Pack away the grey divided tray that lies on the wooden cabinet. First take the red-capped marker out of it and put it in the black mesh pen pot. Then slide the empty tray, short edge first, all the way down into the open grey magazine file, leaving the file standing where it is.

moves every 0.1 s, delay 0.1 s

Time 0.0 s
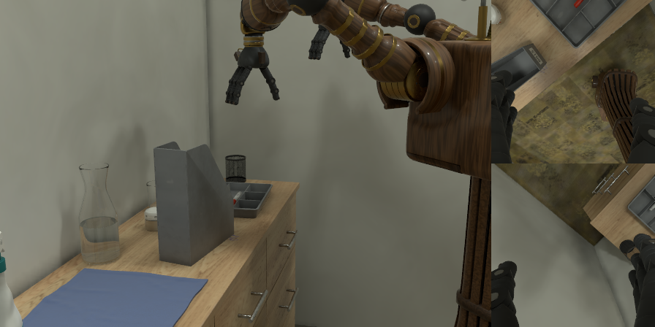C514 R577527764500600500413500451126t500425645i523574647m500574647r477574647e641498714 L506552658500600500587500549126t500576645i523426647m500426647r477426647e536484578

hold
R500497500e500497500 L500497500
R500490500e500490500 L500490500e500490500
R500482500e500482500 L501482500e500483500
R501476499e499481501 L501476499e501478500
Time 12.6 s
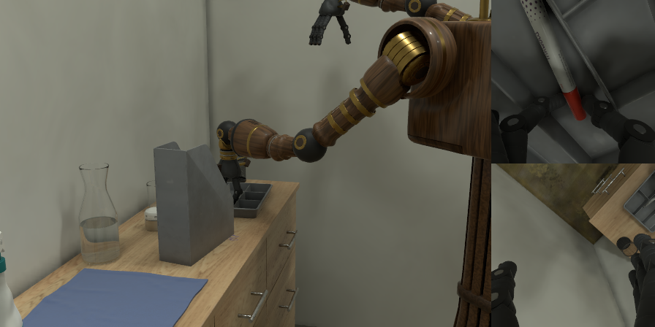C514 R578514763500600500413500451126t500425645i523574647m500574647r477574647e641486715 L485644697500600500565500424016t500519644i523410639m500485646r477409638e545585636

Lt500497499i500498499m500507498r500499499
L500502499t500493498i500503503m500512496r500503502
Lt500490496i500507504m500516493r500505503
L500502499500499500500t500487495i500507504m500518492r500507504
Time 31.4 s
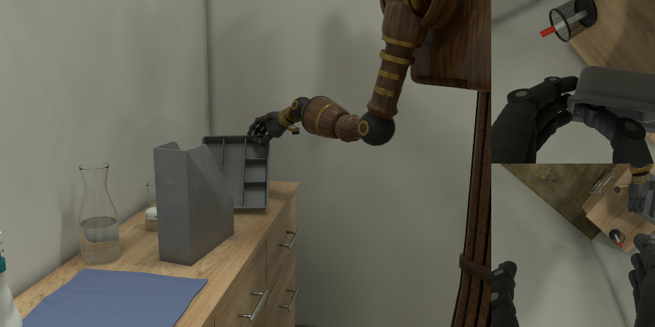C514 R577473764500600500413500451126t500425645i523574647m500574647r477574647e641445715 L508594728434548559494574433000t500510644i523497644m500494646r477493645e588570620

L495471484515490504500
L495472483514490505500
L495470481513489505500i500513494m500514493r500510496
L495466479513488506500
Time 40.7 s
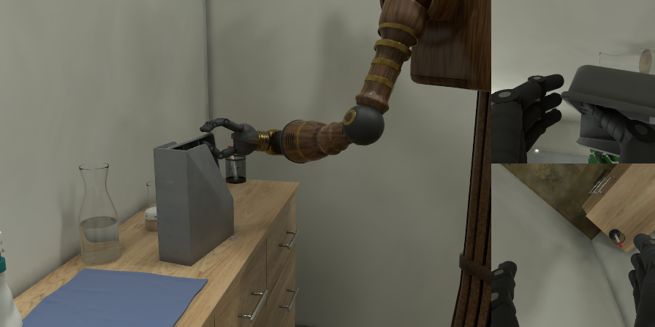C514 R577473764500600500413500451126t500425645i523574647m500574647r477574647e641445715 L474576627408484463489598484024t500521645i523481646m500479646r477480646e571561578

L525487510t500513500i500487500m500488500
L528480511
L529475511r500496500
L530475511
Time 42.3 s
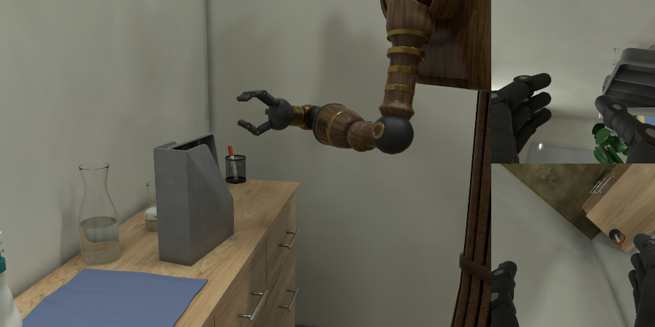C514 R577473764500600500413500451126t500425645i523574647m500574647r477574647e641445715 L499559637408484463489598484050t500535645i523467647m500467646r477467646e589567581

hold
hold
hold
hold
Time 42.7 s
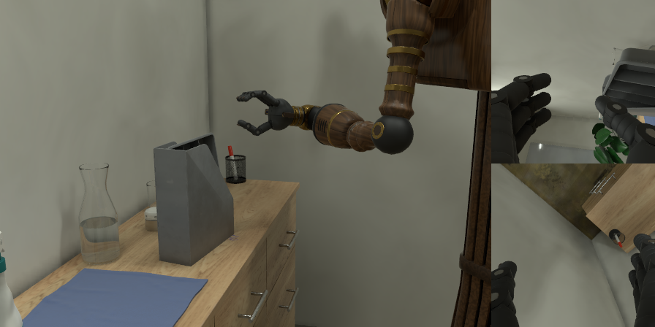C514 R577473764500600500413500451126t500425645i523574647m500574647r477574647e641445715 L499560637408484463489598484050t500535645i523467647m500467646r477467646e589567581

hold
hold
hold
hold
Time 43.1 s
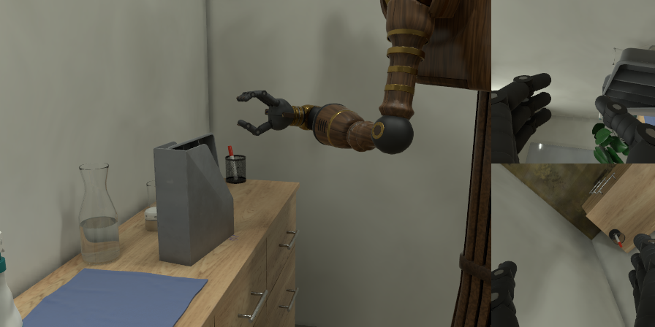C514 R577473764500600500413500451126t500425645i523574647m500574647r477574647e641445715 L499559637408484463489598484050t500535645i523467647m500467646r477467646e589567581

done
